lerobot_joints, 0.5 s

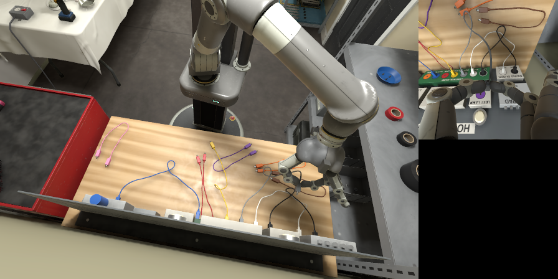R joints -24 23 37 85 -58 78 -42, 517 443 1064, 40 2 -92, 0 100 2, 6, tips 0 -17 157, 30 121 160, 0 13 159, -30 122 159. Torso joints 645. Base. Camera 760 216 1666, -45 -11 -89, -30 95 3
{"j1.pos": -24.3, "j2.pos": 23.4, "j3.pos": 37.0, "j4.pos": 85.0, "j5.pos": -58.4, "j6.pos": 77.7, "j7.pos": -42.1, "grip.pos": 4, "thumb_x.pos": 0.0, "thumb_y.pos": -16.6, "thumb_z.pos": 156.8, "index_x.pos": 30.3, "index_y.pos": 121.4, "index_z.pos": 160.1, "middle_x.pos": 0.0, "middle_y.pos": 12.9, "middle_z.pos": 159.1, "ring_x.pos": -30.3, "ring_y.pos": 122.4, "ring_z.pos": 159.0, "t1.pos": 644.9, "forward.pos": 0.0, "left.pos": 0.0, "turn_left.pos": 0.0}

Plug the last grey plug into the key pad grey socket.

{"j1.pos": -31.8, "j2.pos": 34.7, "j3.pos": 34.7, "j4.pos": 74.2, "j5.pos": -66.4, "j6.pos": 71.4, "j7.pos": -42.8, "grip.pos": 0, "thumb_x.pos": 0.0, "thumb_y.pos": 2.8, "thumb_z.pos": 143.4, "index_x.pos": 30.3, "index_y.pos": 123.3, "index_z.pos": 158.7, "middle_x.pos": 0.0, "middle_y.pos": -18.2, "middle_z.pos": 135.4, "ring_x.pos": -30.3, "ring_y.pos": 127.3, "ring_z.pos": 154.0, "t1.pos": 644.9, "forward.pos": 0.2, "left.pos": 0.0, "turn_left.pos": 0.0}
